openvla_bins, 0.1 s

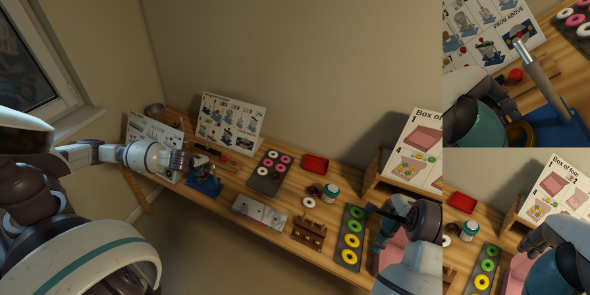R 448 223 606, 4 71 70, 63 -57 53, 119, tips 21 -14 152, 30 130 154, 6 130 155. L -92 142 1125, 4 71 70, -43 65 -63, 49, tips 21 -22 153, 30 -92 155, 5 -91 154. Base. Camera 1775, -4 -71 -70

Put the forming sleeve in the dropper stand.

128 128 128 128 128 128 255 128 128 128 128 128 128 128 128 128 128 128 128 128 128 128 76 127 137 130 129 122 130 127 125 129 128 128 128
